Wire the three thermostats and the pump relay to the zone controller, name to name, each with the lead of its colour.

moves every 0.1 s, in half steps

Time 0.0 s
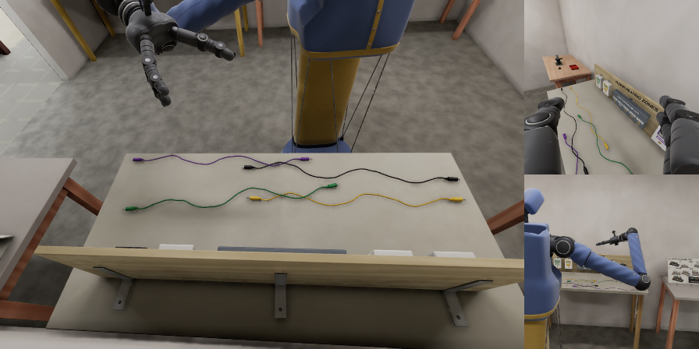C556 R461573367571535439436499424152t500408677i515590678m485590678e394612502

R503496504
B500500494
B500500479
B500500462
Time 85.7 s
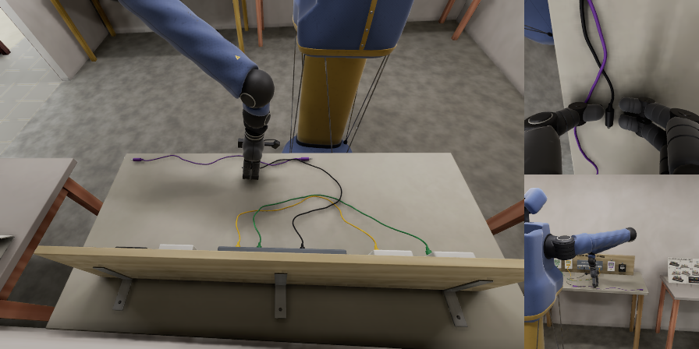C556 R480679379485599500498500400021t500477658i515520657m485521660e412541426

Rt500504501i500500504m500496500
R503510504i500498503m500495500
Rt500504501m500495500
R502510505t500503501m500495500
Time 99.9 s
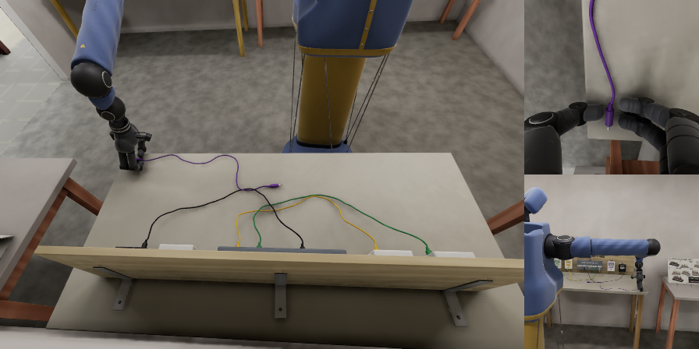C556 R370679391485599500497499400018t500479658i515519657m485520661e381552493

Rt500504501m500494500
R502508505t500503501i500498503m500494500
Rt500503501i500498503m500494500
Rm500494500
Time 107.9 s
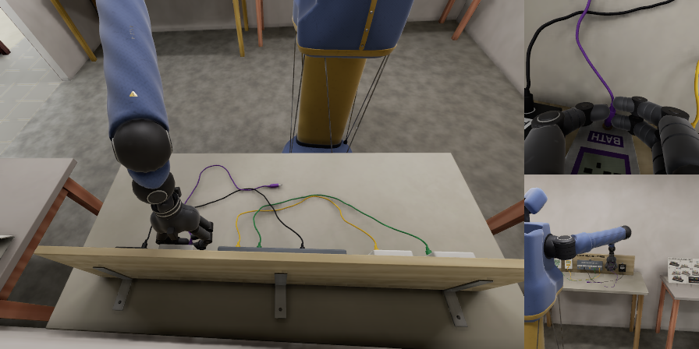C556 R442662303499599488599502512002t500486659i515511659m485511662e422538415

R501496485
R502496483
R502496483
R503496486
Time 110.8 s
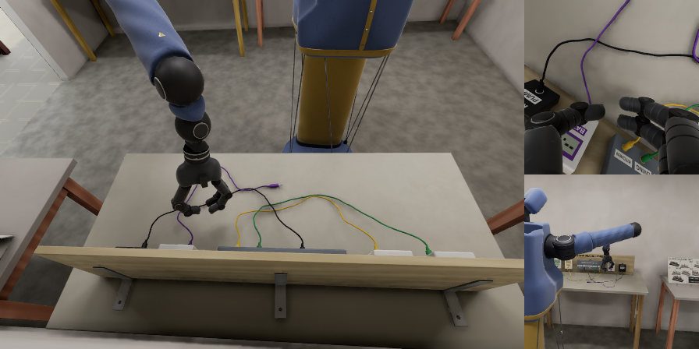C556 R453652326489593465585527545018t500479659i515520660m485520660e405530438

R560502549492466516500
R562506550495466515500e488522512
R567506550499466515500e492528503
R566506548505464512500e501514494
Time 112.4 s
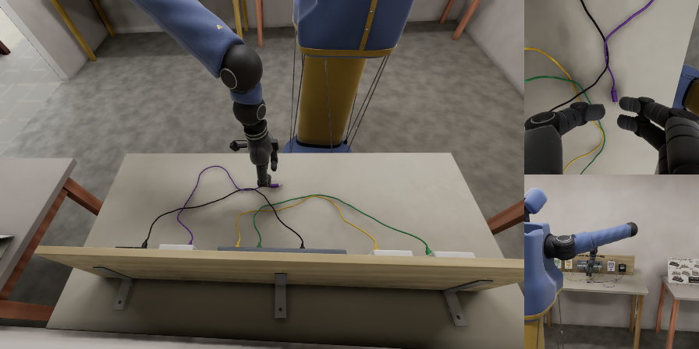C556 R497659359514599496512502599018t500479659i515520660m485520660e411530429

R506498505504498497500
hold
hold
R504524502500490500500t500498500i500501500m500502500
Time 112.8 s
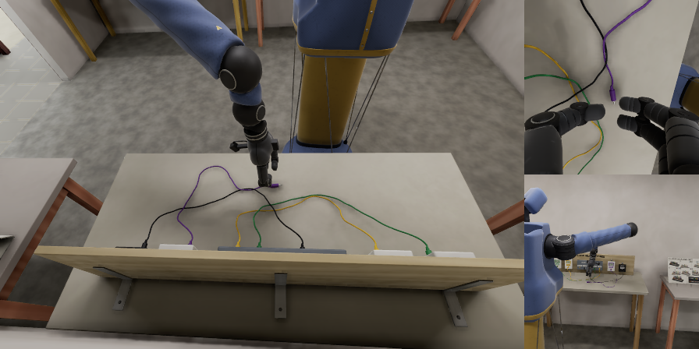C556 R498659359515599498510500599018t500479659i515520660m485520660e411531429

R505552503500480500500
R505568503500474500500e515532474
R504568500500472500500e515532474
R502556501500482500500e512530479
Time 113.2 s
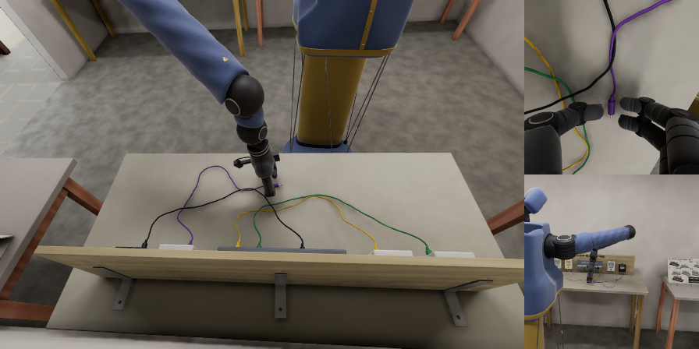C556 R499674359516599502491499600022t500477659i515521660m485521660e414537424

R501542503498492499500e504524491
R501528503
R501518503
R502510501
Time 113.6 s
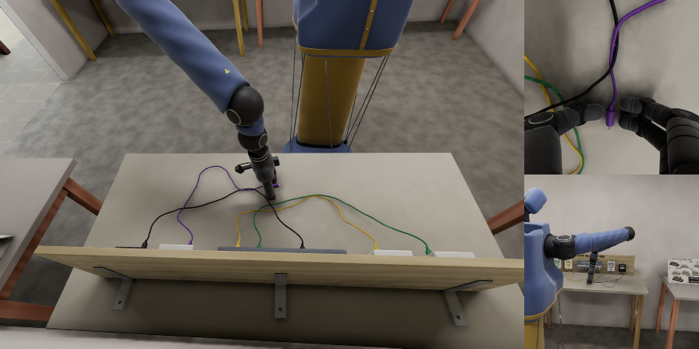C556 R499679360516599502489500599021t500477658i515521658m485521660e415540422

Ri500501503
hold
Ri500501504
R502508501t500504501i500499504m500496500
R502510501t500505501i500498503m500495500
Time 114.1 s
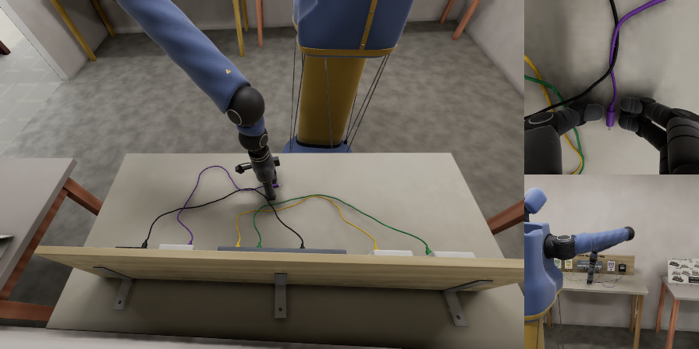C556 R499679359515599502490500599020t500478658i515521658m485521660e415540422

Rm500495500
Rt500503501i500498503m500495500
Rt500502501i500498503m500495500
Rt500502501m500495500
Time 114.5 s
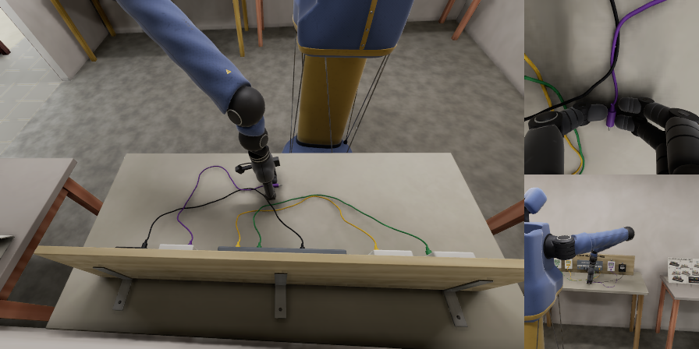C556 R499679359515599502490500599011t500483658i515519657m485515660e415540422

Rt500502501i500498503m500499500
Rt500497501m500501500
Ri500498503
hold
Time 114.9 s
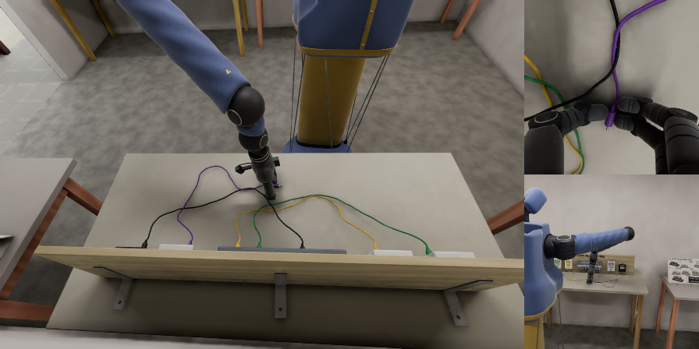C556 R499679359515599502490500599010t500483658i515517657m485514660e415540422

Rt500498501i500498503
Ri500502503
Rt500507497i500497500m500493496
Rt500515491i500490496m500486492
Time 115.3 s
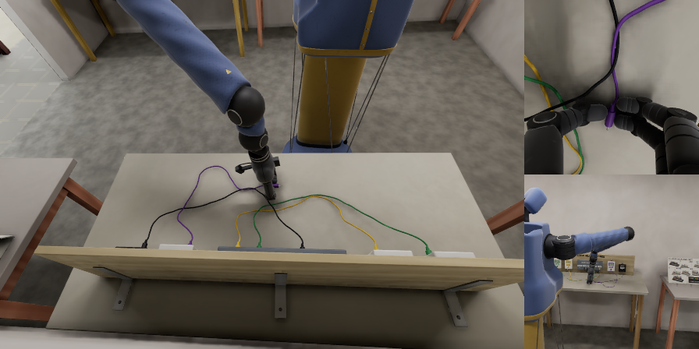C556 R499679359515599502490500599010t500482658i515516657m485514660e415540422

R502506501t500521487i500485494m500482489
R502490501i500485495m500483490
R504470502498502499500t500519488
R503450504500514500500t500518488m500483491
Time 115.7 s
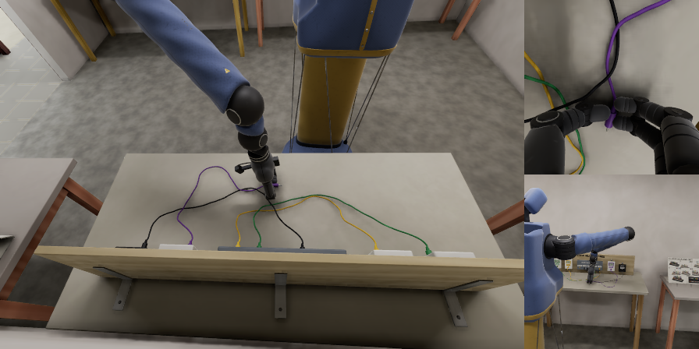C556 R499678359515599501490500600003t500487657i515512657m485512659e415539423

R503442504500524500500t500516491i500490496m500484493
R503460504500516500500t500515491m500485493
R504484502500506500500t500517489i500488494m500483491
Rm500482491
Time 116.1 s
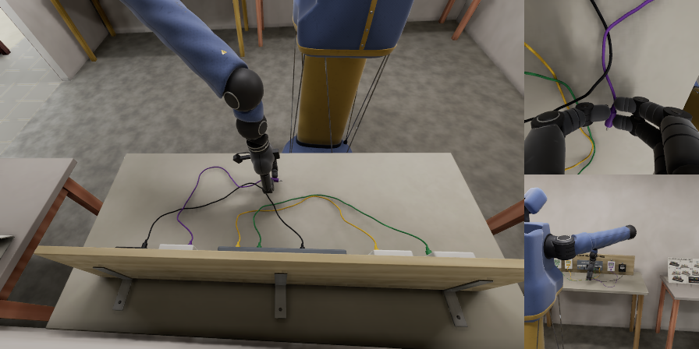C556 R499670359516599500502500600003t500487658i515512658m485512660e413536426

Rt500515491i500490496m500485493
hold
Ri500490495m500485492
hold
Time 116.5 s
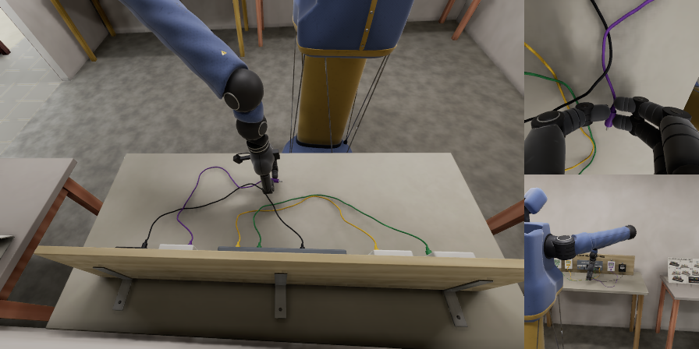C556 R499670359516599500502500600003t500486658i515512659m485512660e413536426

Rt500516490i500489494m500484492
R510490494494508504500
R519482485488518507500
R528476480483526512500e518484482
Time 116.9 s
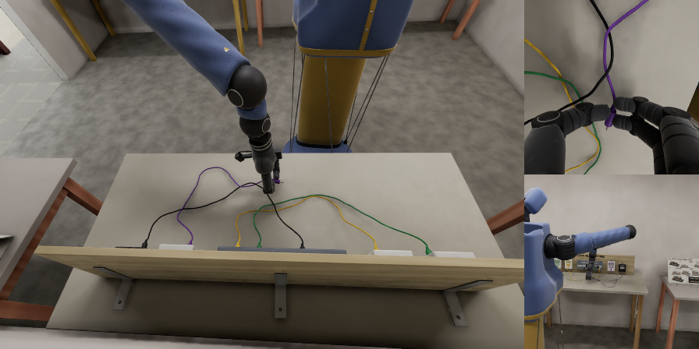C556 R500668357513599494508505600003t500486658i515512659m485512661e413536425

R532474476480530510500
R534474472479530507500t500518488i500487493m500482490
R532476471479532506500
R533478469481532502500
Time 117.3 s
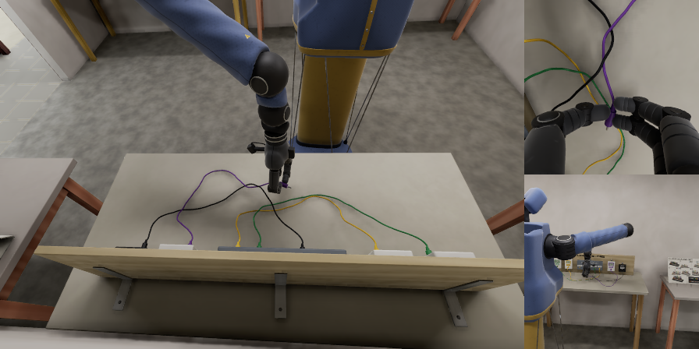C556 R507663351504597478530520593003t500486658i515512659m485512661e418533420

R536480467481532498500t500521486i500486492m500480489
R540480464483532494500t500523484i500484491m500479487
R541482462486534491500e527502473
R540484459490534488500
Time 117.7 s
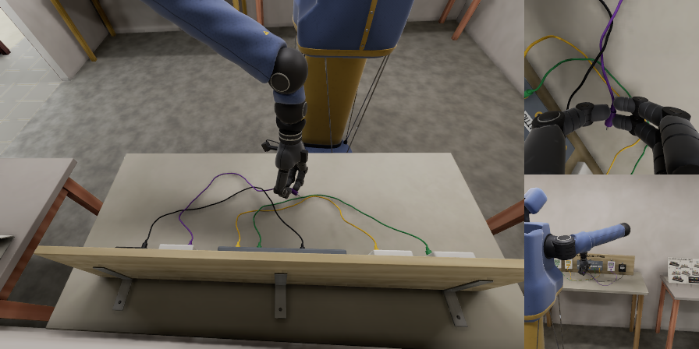C556 R514659342501594466553528580002t500487659i515512659m485512661e424533414

R541484458493534488500m500478487
R542488456498534486500
R542492456501534485500
R540494455504534487500
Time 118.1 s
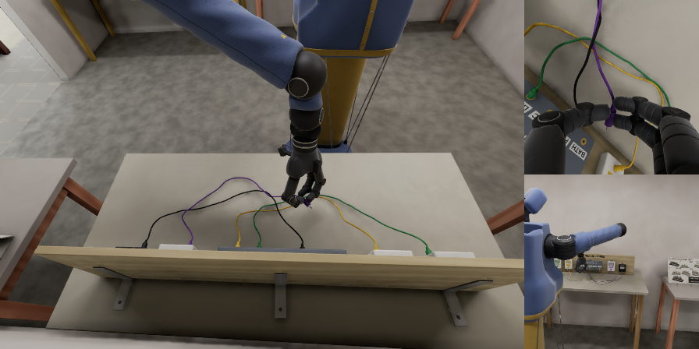C556 R523657332501593464575523562002t500487659i515512659m485512661e432535407

R538494454508534488500e548508461
R537496451509534491500e553504459
R531500450512534493500
R526504451513534495500
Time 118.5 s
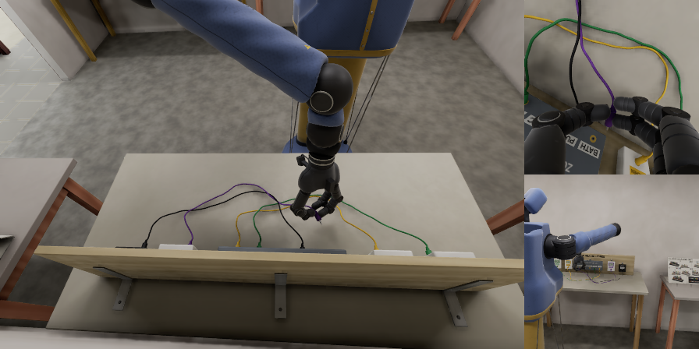C556 R530658322500596471590513542002t500487659i515512659m485512661e443536398

R521506448514534498500t500522485i500485491m500479488
R516510448514534503500t500519488i500487493m500482490
R511512450513532504500t500517489i500489494m500483491
R508512455509524504500t500518488i500488493m500482490
